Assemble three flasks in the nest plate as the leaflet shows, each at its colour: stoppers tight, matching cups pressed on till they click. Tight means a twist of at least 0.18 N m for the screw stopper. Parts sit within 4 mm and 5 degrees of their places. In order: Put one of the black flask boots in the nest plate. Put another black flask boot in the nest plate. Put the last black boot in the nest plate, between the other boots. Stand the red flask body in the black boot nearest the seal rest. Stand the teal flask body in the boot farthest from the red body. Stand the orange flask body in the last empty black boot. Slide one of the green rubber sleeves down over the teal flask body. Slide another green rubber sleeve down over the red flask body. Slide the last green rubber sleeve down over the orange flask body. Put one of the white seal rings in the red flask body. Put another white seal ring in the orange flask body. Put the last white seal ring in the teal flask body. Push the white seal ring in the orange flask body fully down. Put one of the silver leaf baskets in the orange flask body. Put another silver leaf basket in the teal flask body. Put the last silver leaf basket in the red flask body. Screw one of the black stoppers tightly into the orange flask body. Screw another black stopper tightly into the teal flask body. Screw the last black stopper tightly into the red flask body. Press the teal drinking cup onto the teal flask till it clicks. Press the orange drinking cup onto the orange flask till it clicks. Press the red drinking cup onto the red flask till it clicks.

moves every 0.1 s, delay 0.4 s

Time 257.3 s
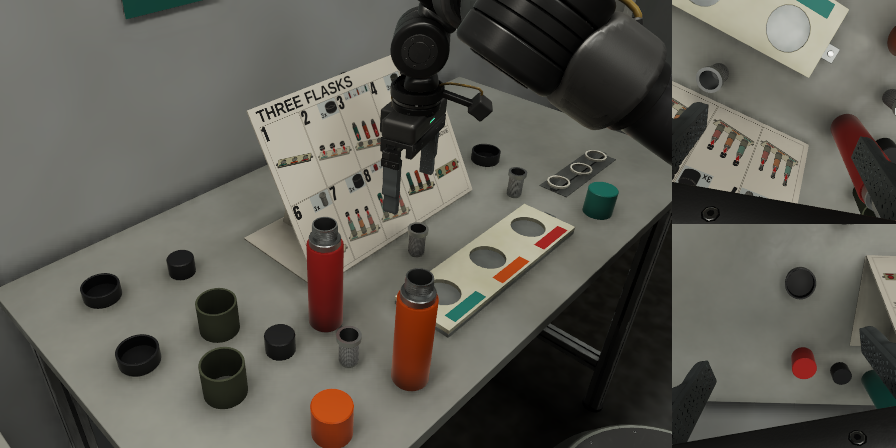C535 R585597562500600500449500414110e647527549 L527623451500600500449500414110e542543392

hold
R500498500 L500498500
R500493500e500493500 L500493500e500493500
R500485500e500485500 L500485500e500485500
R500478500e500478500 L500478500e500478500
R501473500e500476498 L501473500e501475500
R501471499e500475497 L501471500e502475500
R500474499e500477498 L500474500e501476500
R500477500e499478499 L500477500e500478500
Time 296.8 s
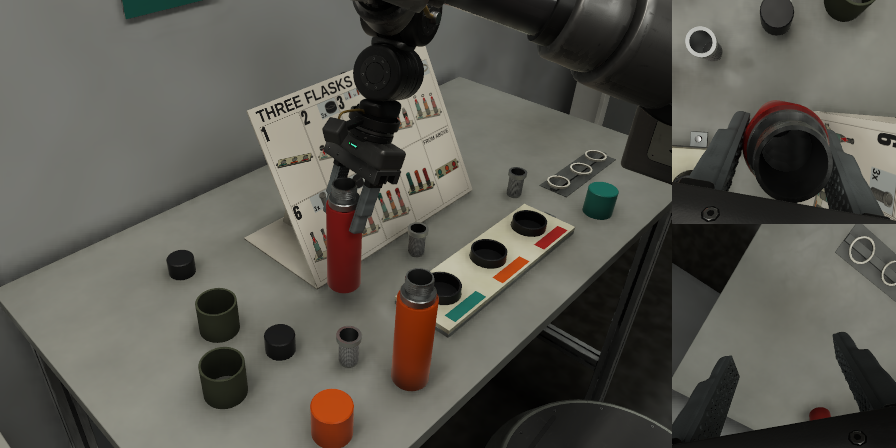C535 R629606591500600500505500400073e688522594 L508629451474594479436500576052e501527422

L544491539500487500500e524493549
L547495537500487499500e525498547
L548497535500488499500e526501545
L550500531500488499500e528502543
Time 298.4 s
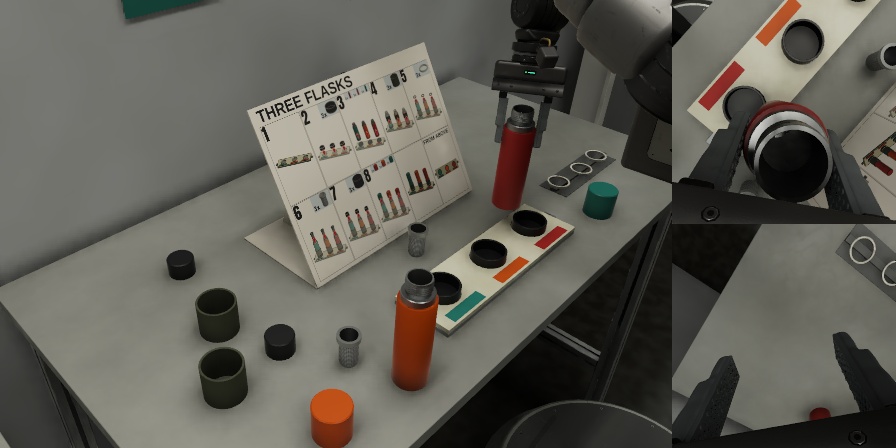C535 R629606591500600500505500400073e688522594 L578627493490594467404500527052e543526486

L505500497
L514501491
L519504487
L518505488
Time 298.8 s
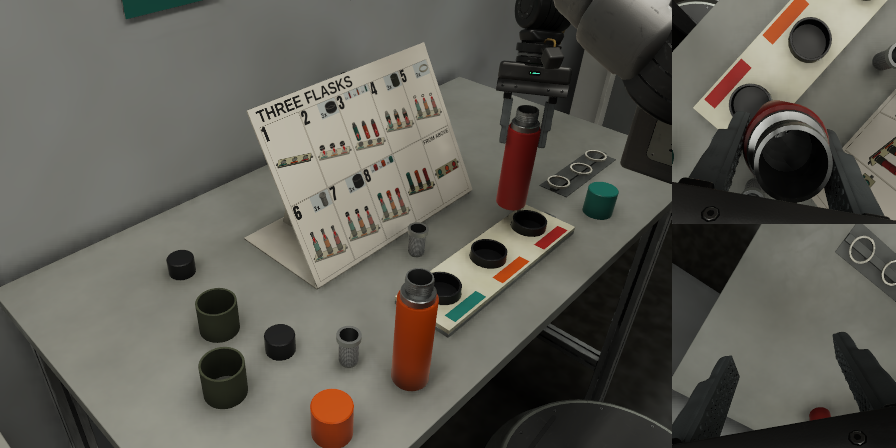C535 R629606591500600500505500400073e688522594 L578627493491594467404500527052e543527486

L513506491499499500500
L508507495
L504507498
L502507499
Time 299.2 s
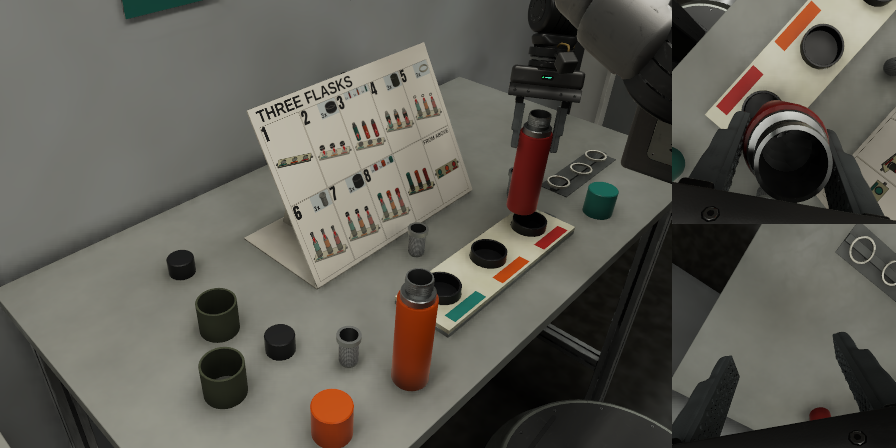C535 R629606591500600500505500400073e688522594 L585629489490594467404500527052e545528488

L501508499
L500510499
L500512500
L500513500
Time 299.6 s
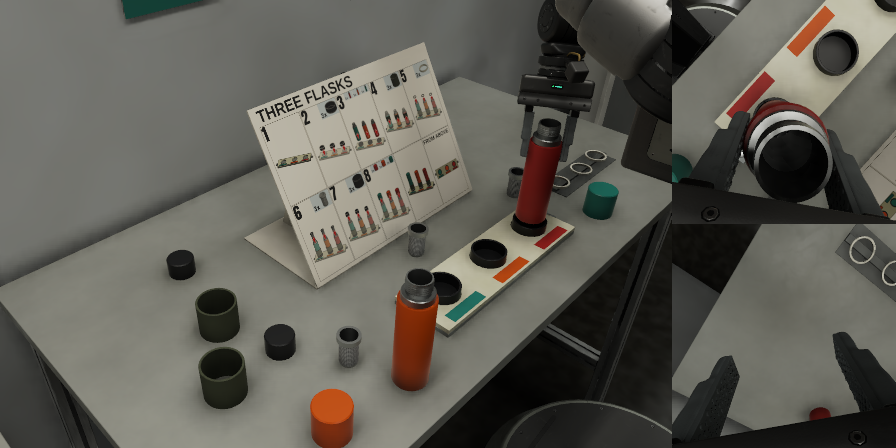C535 R629606591500600500505500400073e688522594 L586632488490594466404500526052e546531490

L500510500
hold
hold
hold
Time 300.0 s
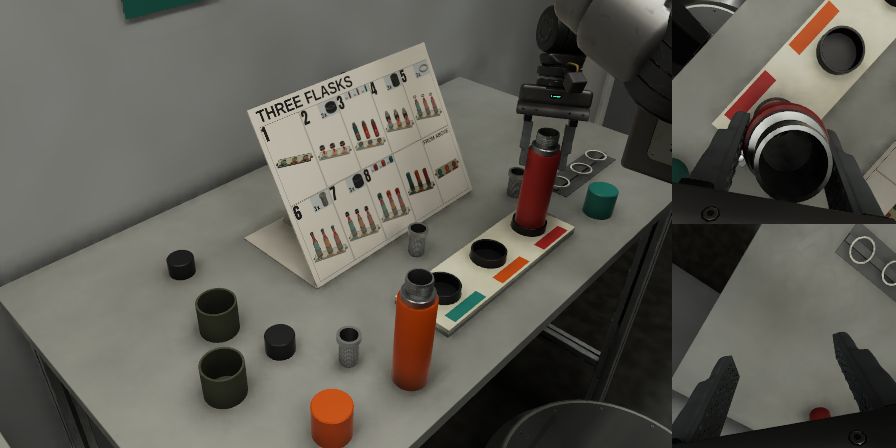C535 R629606591500600500505500400073e688522594 L586636488491594466404500527052e547536492

L500500500500500500516
hold
hold
hold
hold
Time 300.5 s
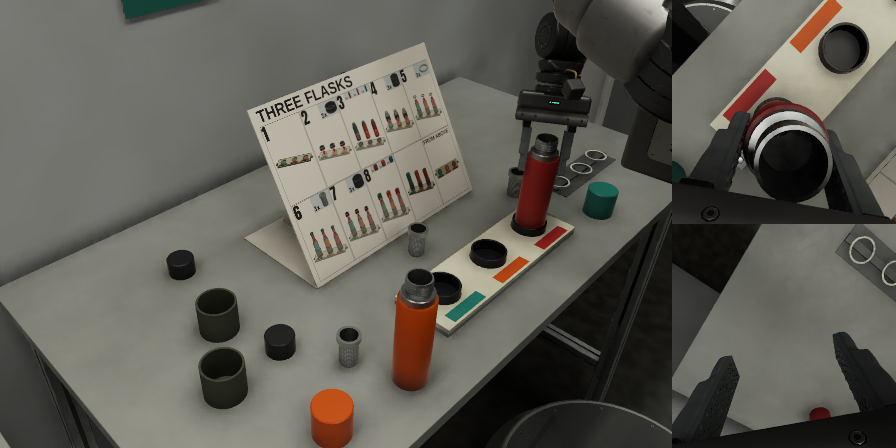C535 R629606591500600500505500400073e688522594 L586638488491594466404500527052e547537492

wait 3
L500484499500500500506
L499466500e499469489
L496452503501503499500e497455482
L491449508501507498500
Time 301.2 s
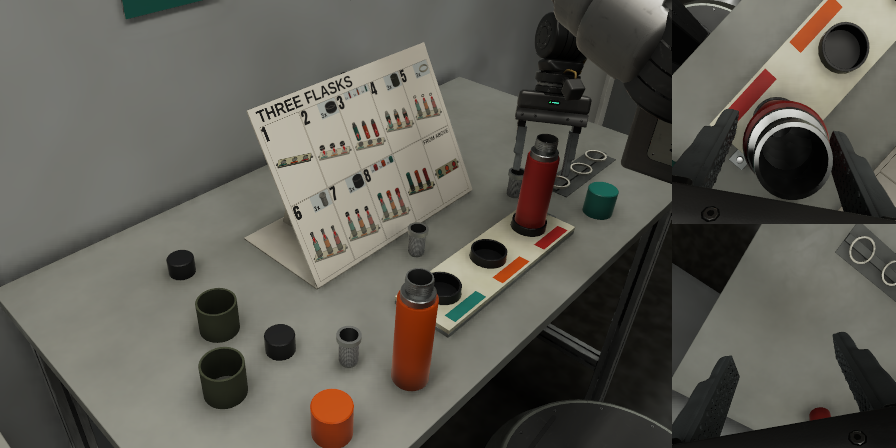C535 R629606591500600500505500400073e688522594 L586638488491594466404500527068e547537492

L479455519503514497500
L467466530504522496500
L458475537504527495500
L456480539504529495500
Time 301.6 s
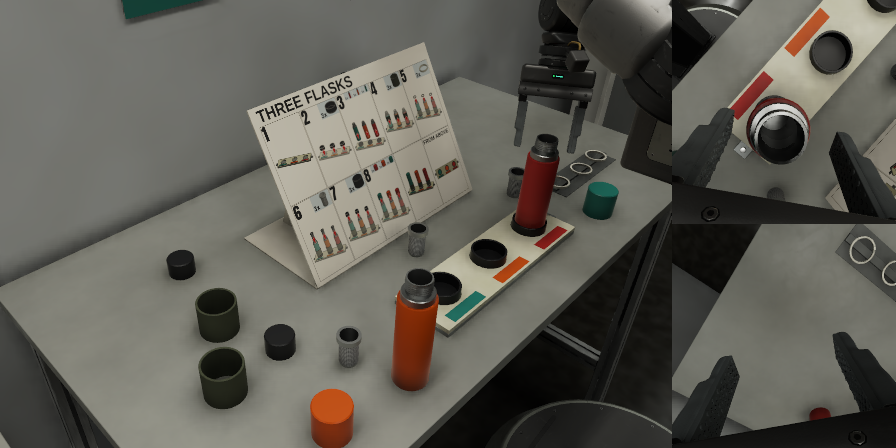C535 R629606591500600500505500400073e688522594 L585621489490594468405501531074e546522486

L455481540505530496500e499482486
L456482540505530497500e502483489
L456482540504530498500e504486492
L456482540504530499500
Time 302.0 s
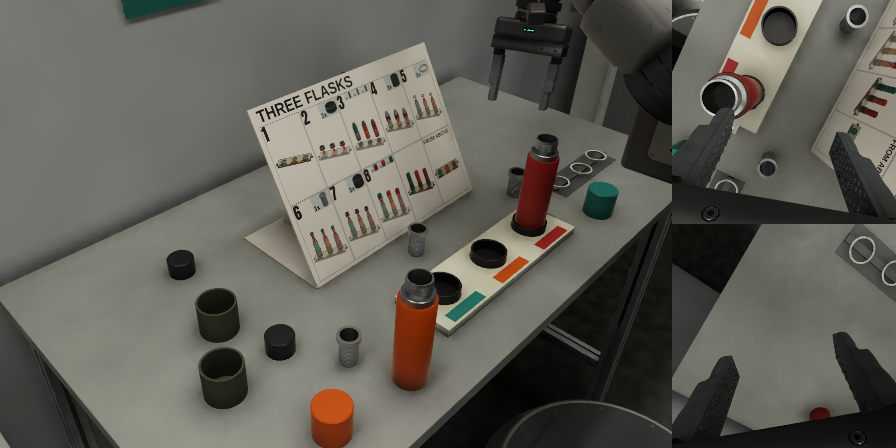C535 R629606591500600500505500400073e688522594 L570610503488596477421504561074e543512478

L454483541504531501500
L454485541504531501500
L454488542504532502500
L454491542504532503500e499510507
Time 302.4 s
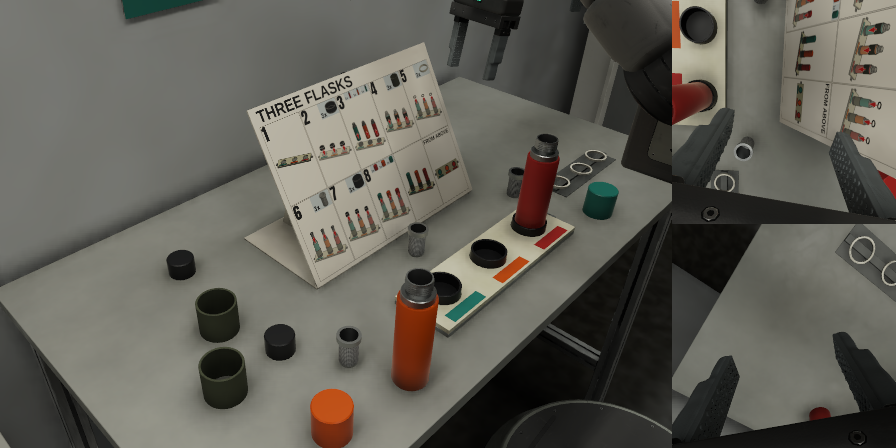C535 R629606591500600500505500400073e688522594 L553603518484598488452503587074e544506474

L454497542503532505500e494520511
L454504542503531505500e489530515
L457517539502529505500e487538517
L459529536502527506500e486546518
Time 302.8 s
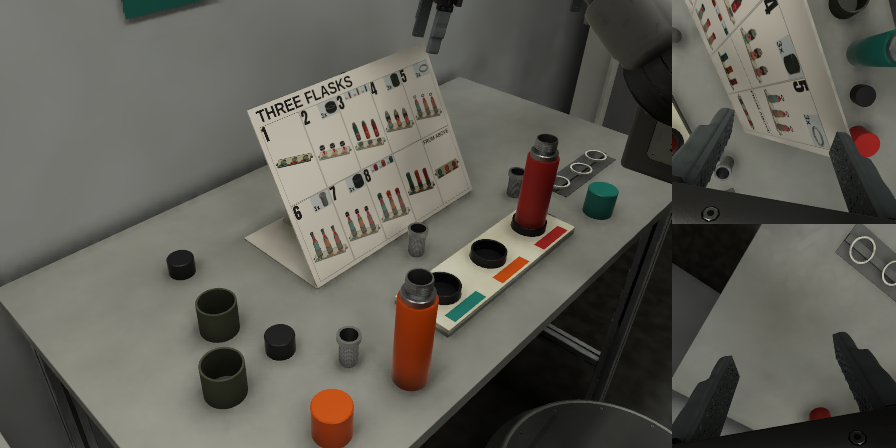C535 R629606591500600500505500400073e688522594 L533597537479598502499498600074e545507475

L463538534502525507500e489551520
L466540532501523507500e493553517
L471536527501520506500e498549517
L477530521501515505500
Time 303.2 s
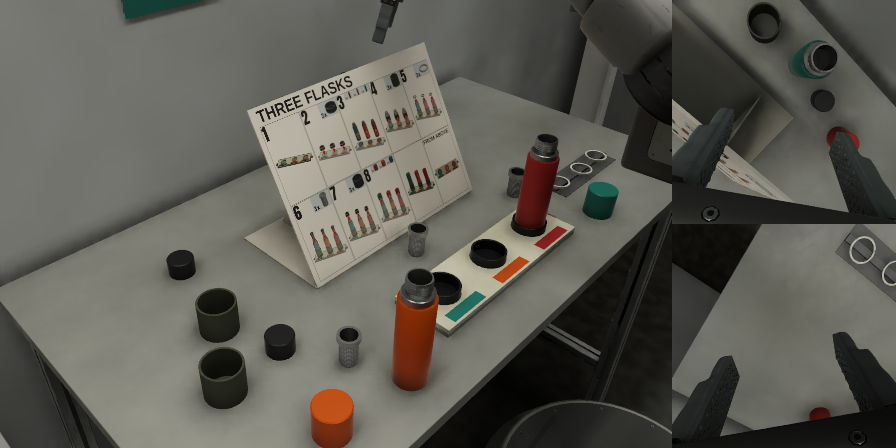C535 R629606591500600500505500400073e688522594 L518602550477597511533497594074e541520482

L487518512501509503500
L496508505
hold
hold
